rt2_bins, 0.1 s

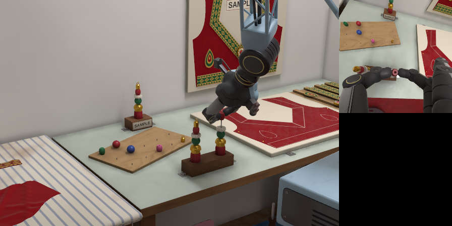R 735 -228 150, 60 -18 -78, -8 -98 16, 13, tips 0 -20 158, 30 108 170, 0 15 160, -30 102 173. Camera -307 873 696, 71 -62 -34, -66 -76 0

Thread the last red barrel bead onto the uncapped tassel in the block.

0 128 128 124 128 128 128 255 128 128 128 128 128 128 128 129 128 128 128 128
